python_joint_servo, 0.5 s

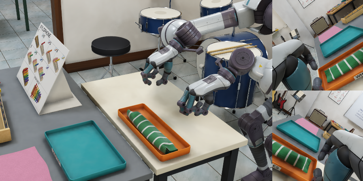R joints 107 26 -64 105 28 -88 62, 851 27 129, 27 1 -96, 96 3 27, 12, tips 24 35 134, 26 81 135, 8 54 93. L joints 101 59 -57 112 42 -71 52, 841 296 128, 27 1 -96, -96 -3 -27, 11, tips 24 -36 134, 26 -81 136, 8 -54 93. Torso joints 273. Base. Camera 1524 1233 815, -39 -80 -46, -90 44 2
right.servo_j([1.865, 0.446, -1.118, 1.831, 0.487, -1.537, 1.088])
right.gripper.move(0.012)
right.move_thumb(0.024, 0.035, 0.134)
right.move_index(0.026, 0.081, 0.135)
right.move_middle(0.008, 0.054, 0.093)
left.servo_j([1.770, 1.025, -0.993, 1.947, 0.729, -1.231, 0.899])
left.gripper.move(0.011)
left.move_thumb(0.024, -0.036, 0.134)
left.move_index(0.026, -0.081, 0.136)
left.move_middle(0.008, -0.054, 0.093)
torso.move(0.273)
base.move(0.000, 0.000, 0.000)

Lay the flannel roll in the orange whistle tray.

right.servo_j([1.873, 0.452, -1.106, 1.887, 0.508, -1.597, 1.101])
right.gripper.move(0.013)
right.move_thumb(0.025, 0.035, 0.134)
right.move_index(0.026, 0.081, 0.136)
right.move_middle(0.008, 0.055, 0.093)
left.servo_j([1.776, 1.055, -0.977, 2.005, 0.759, -1.268, 0.913])
left.gripper.move(0.012)
